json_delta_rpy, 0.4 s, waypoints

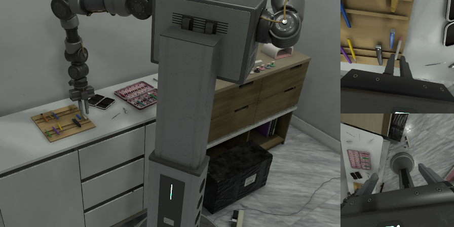R 456 15 1273, 0 0 -100, 0 -100 0, 110. L 74 579 820, -12 -17 -98, 81 -58 0, 15. Base. Camera -1187 -377 1828, 78 31 -54, 41 -91 6

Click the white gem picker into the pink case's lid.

{"right": {"position": {"x": 0.4, "y": -0.4, "z": -0.2}}, "left": {"position": {"x": -2.1, "y": -0.1, "z": -19.6}, "rotation": {"roll": 0.0, "pitch": -0.1, "yaw": 0.0}}, "base": {"forward": 0.1, "left": 0.0, "turn_left": 0.0}}
